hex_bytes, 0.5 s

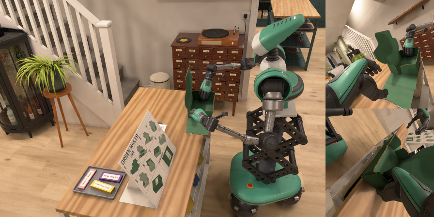R 246 1054 1727, -21 96 20, -24 15 -96, 4, tips 14 42 122, 20 61 124, 4 62 124, -12 61 121, -28 62 110. L 162 954 1323, -2 81 59, 47 52 -71, 56, tips 15 -11 124, 21 -82 125, 4 -82 125, -12 -82 121, -27 -85 109. Base. Camera 1884, -4 55 84, 100 6 0

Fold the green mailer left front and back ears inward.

800800800800800800FFF80080080080081880D8008008008008008008008008007FE8028038057FD80B6AB800800800800800800800800800800800800800800800800800800
